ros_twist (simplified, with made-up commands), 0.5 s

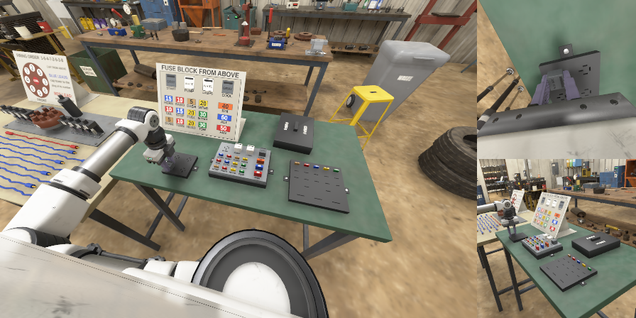R 562 379 34, 1 1 -100, 100 -2 1, 27. Base. Camera 245 18 542, 62 15 -77, 23 -97 0

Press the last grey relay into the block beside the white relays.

twist: {linear: {x: 0.009, y: -0.012, z: 0.088}, angular: {x: 0.00, y: 0.00, z: 0.00}}
gripper: {position: 0.000}
cmd_vel: {linear: {x: 0.000, y: 0.000}, angular: {z: 0.000}}
